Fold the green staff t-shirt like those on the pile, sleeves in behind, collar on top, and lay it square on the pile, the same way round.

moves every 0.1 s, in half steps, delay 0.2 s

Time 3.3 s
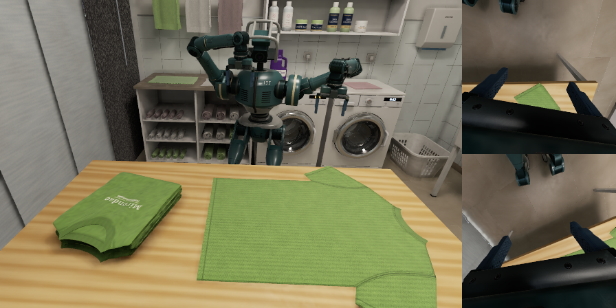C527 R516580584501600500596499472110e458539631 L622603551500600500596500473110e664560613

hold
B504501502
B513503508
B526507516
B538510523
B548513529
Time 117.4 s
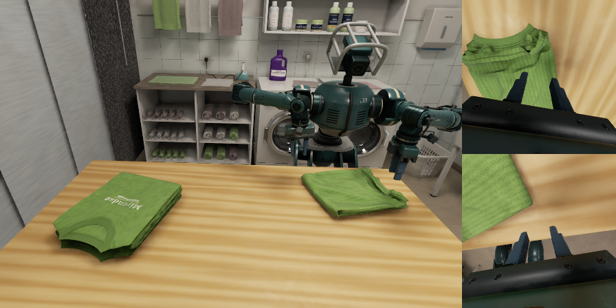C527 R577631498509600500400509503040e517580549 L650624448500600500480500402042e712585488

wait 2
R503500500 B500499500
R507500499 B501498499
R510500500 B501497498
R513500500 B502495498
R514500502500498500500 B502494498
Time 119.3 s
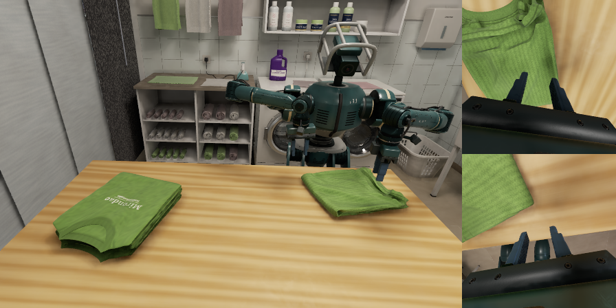C527 R578631498509600500400509503040e510575538 L633623445500600500476500403042e695585483

R540500502 B505485494
R540500502500498500500 B505484494
R540500502500498500500 B505484494
R540500502500498500500 B505484493
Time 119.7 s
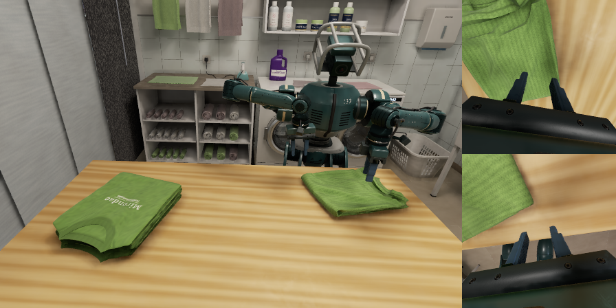C527 R578631498509600500400509502040e507572533 L624623444500600500475500403042e687585480

R541500500500496500500e526484475 B506484493
R542500502e530484474 B506484494
R540500502499498498500e530486476 B505484494
R540500502499498498500 B505485494
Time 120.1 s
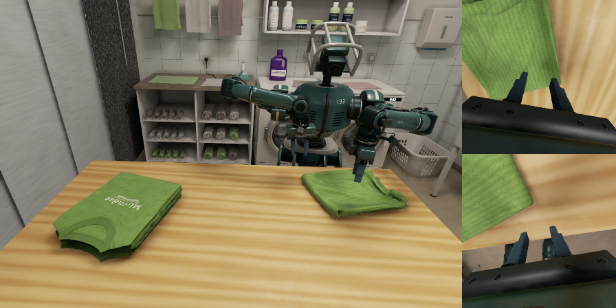C527 R578631498509600500400509502040e505570528 L613623443500600500472500404042e677585478

R540500502500498500500 L498500501 B505485494
R540500502500498500500 B505485494
R537500501500496500500 B505485494
R535500503 B505486494
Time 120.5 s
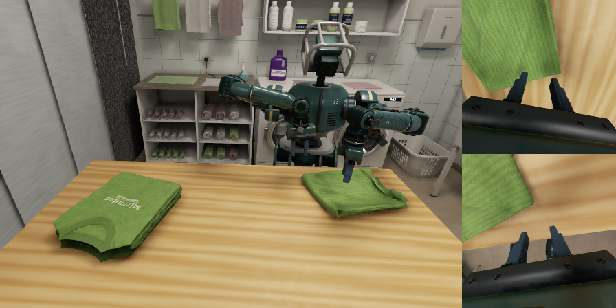C527 R578631498509600500400509503040e503567523 L605623442500600500471500404042e668585476

R534500501500498500500 B505487494
R533500500 B504487495
R531500501500498500500 B504488495
R530500502 B504489495
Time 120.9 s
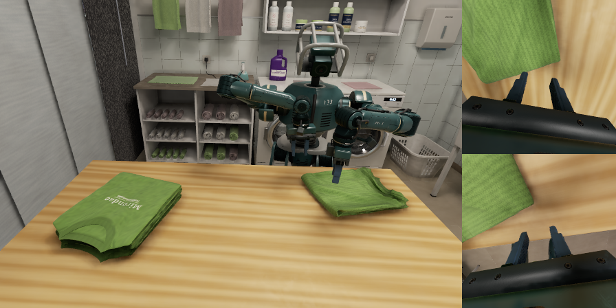C527 R578631498509600500400509502040e502565519 L594624441500600500469500405042e660585474

R527500502500498500500 B504489496
R524500501 B503490496
R521500501499498498500 B503491496
R520500499 B503493497
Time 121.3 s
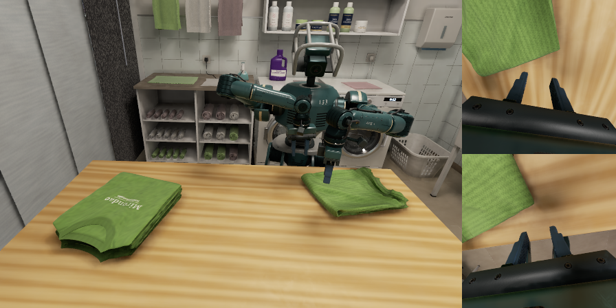C527 R579631498509600500400509502040e502564516 L587624441500600500468500405042e653585472

R517500499 B502494498
R516500500 B502494498
R511500501500498500500 B501495498
R507500499 B501496498
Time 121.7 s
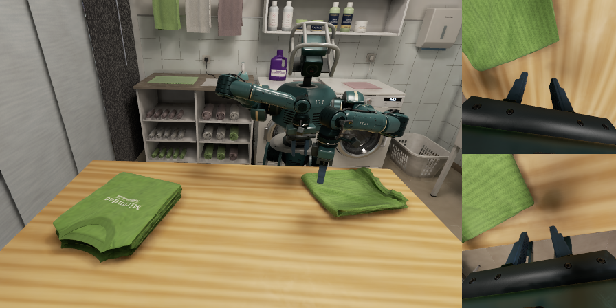C527 R579631497509600500400509503040e501564515 L582624440500600500467501406042e649585471

R506500501
R504500502
hold
hold
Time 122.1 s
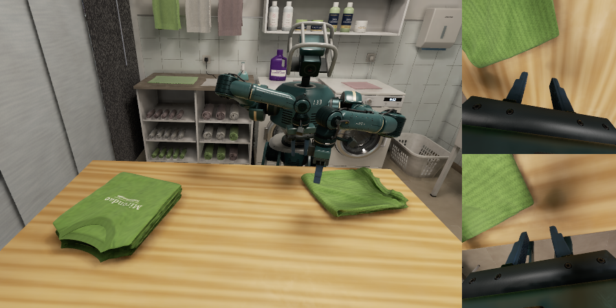C527 R578631498509600500400509502040e501564514 L580624441500600500466500406042e646585471

hold
R502500493500498500500 L508500497500506500500
R507500487500496500500 L513500494502512499500
R509500483500494500500 L518502491502516499500
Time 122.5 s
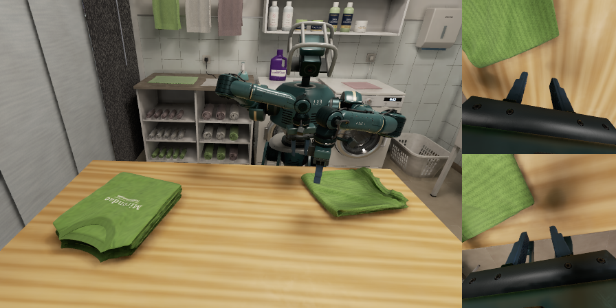C527 R579631498509600500400509502040e501564514 L580624441500600500466500406042e646585471

R508502481500494500500 L520502489502520499500
R509502480500494500500 L521502491502522499500
R509502480500492500500 L521504491502524499500
R508502478500492500500 L523506490502524499500
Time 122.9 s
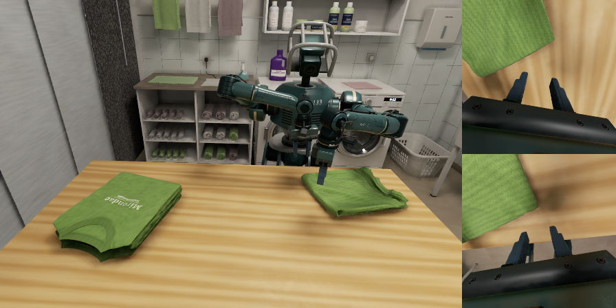C527 R580631494509600500400509498040e503565512 L584624439501600501455502411042e648585471

R508504478500492500500 L523506490500526497500
R509506480500492500500 L523508490500528497500
R509506480500492500500 L523510490502528499500
R509506480500490500500 L521510491502528499500
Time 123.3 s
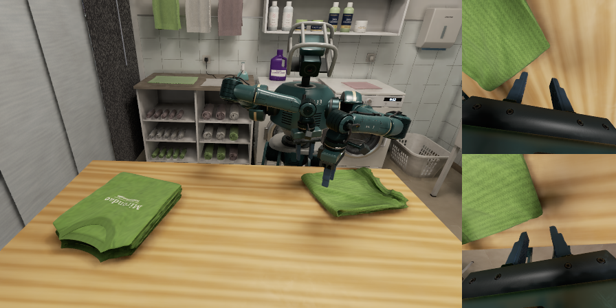C527 R582632490509600501401509492040e506567510 L588625437503600502439503421042e651586471

R508508484500490500500 L519512492502530499500
R507508487498490501500 L517514492503530498500
R506508488498490501503 L517516492503530498500
R503510490500490500500 L513518494500530497500e508500501
